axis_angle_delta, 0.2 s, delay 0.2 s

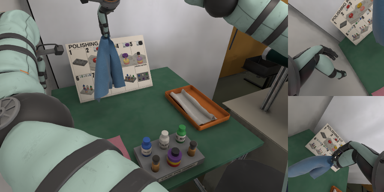R 683 -85 369, 0 0 -100, 90 -44 0, 0, tips 14 37 102, 18 49 105, 3 43 105. L 736 143 262, 2 5 -100, -94 35 0, 50, tips 13 -8 104, 18 -71 106, 3 -70 105. Base. Camera 185 277 532, 54 -61 -58, -75 -66 0

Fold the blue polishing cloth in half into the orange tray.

right position: 0.0 -0.1 0.0; rotation: 0.96 -0.24 0.14 0.1; thumb: 0.0 1.2 -0.5; index: -0.2 -1.2 -0.4; middle: 0.1 -0.4 -0.2
left position: 0.0 -0.1 0.0; rotation: 1.00 -0.08 0.04 0.1; gripper: 5.1; thumb: 0.0 0.0 0.1; index: 0.0 0.0 0.0; middle: 0.0 0.0 0.0
base: 0.0 0.0 0.0
